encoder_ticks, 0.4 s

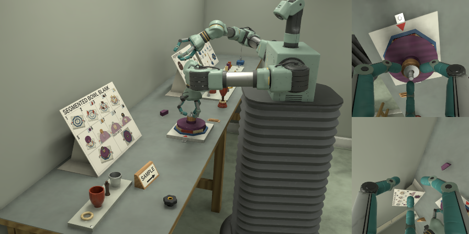R joints 100 78 -81 129 -137 76 57, 524 -349 340, 81 11 -57, -57 40 -72, 52, tips 0 -34 146, 29 17 146, -30 17 146. L joints 86 0 -95 88 -125 102 57, 445 -92 92, -1 0 -100, 100 0 -1, 42, tips 0 29 133, 25 -14 133, -25 -15 133. Torso joints 360. Base. Camera 426 1655 778, 5 -93 -37, -100 -6 1
3184,2937,1132,3515,485,2912,2691,52,0,-34,146,29,17,146,-30,17,146,3032,2047,962,3050,628,3204,2698,42,0,29,133,25,-14,133,-25,-15,133,360,0,0,2048

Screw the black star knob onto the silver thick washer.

3184,2937,1132,3515,485,2912,2692,52,0,-34,146,30,18,146,-30,18,146,3081,2066,984,3075,660,3235,2685,42,0,29,133,25,-14,132,-25,-14,133,360,0,0,2048
